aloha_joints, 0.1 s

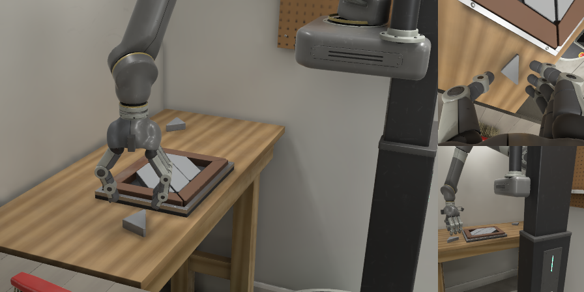R joints -42 58 5 99 -19 27 -154, 431 389 81, 0 0 -100, -92 -40 0, 70, tips 0 -48 176, 30 45 178, 0 46 178, -30 46 178. Torso joints 884. Camera -153 1428 639, 33 -88 -35, -93 -36 3
[-0.735, 1.008, 0.094, 1.736, -0.327, 0.473, -2.696, 0.46, 0.000, -0.048, 0.176, 0.030, 0.045, 0.178, 0.000, 0.046, 0.178, -0.030, 0.046, 0.178, 0.884]

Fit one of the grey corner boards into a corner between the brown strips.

[-0.725, 1.054, 0.120, 1.701, -0.392, 0.466, -2.701, 0.46, 0.000, -0.049, 0.176, 0.030, 0.046, 0.178, 0.000, 0.045, 0.178, -0.030, 0.046, 0.178, 0.885]
